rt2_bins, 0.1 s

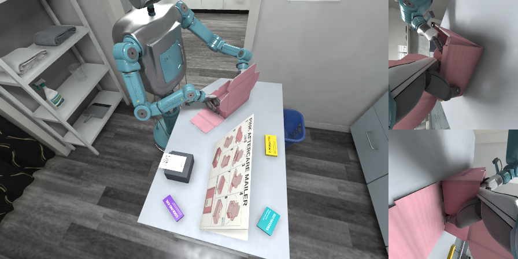R 497 -93 20, 72 -18 -67, 14 98 -11, 0, tips 15 37 124, 20 50 125, 3 47 123. L 569 102 34, 56 -19 -81, 30 95 -1, 33, tips 15 -36 122, 21 -86 126, 3 -81 125. Base. Camera 786 -758 833, -35 48 -81, 86 50 -8

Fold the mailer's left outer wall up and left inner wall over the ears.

0 128 128 128 128 128 128 254 128 128 128 128 128 128 128 128 128 128 128 130 128 128 128 207 128 128 128 128 128 128 128 128 128 128 128 128
